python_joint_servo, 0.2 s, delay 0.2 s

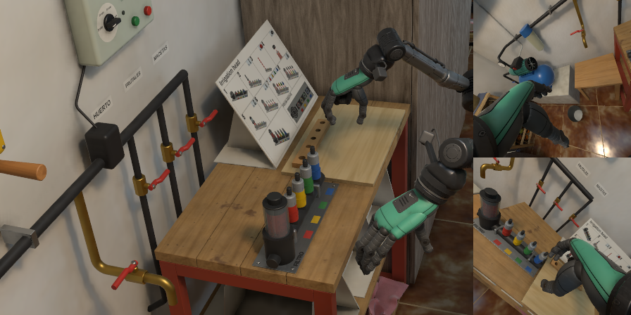R joints 13 38 4 130 29 -99 29, 449 -309 992, 2 0 -100, 98 -21 2, 50, tips 15 14 124, 23 79 125, 6 80 125, -10 40 66, -22 39 59. L joints 54 86 -36 132 67 -81 55, 428 305 1075, 0 0 -100, -99 -17 0, 96, tips 15 12 123, 21 -106 124, 4 -106 125, -13 -107 122, -28 -104 102. Torso joints 285. Base. Camera 594 1346 1970, 7 -84 -54, -99 -1 -11
right.servo_j([0.235, 0.661, 0.076, 2.270, 0.498, -1.719, 0.514])
right.gripper.move(0.050)
right.move_thumb(0.015, 0.014, 0.124)
right.move_index(0.023, 0.079, 0.125)
right.move_middle(0.006, 0.080, 0.125)
right.move_ring(-0.010, 0.040, 0.066)
right.move_little(-0.022, 0.039, 0.059)
left.servo_j([0.947, 1.497, -0.627, 2.308, 1.171, -1.406, 0.953])
left.gripper.move(0.096)
left.move_thumb(0.015, 0.012, 0.123)
left.move_index(0.021, -0.106, 0.124)
left.move_middle(0.004, -0.106, 0.125)
left.move_ring(-0.013, -0.107, 0.122)
left.move_little(-0.028, -0.104, 0.102)
torso.move(0.285)
base.move(0.000, 0.000, 0.000)

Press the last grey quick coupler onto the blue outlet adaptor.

finish()
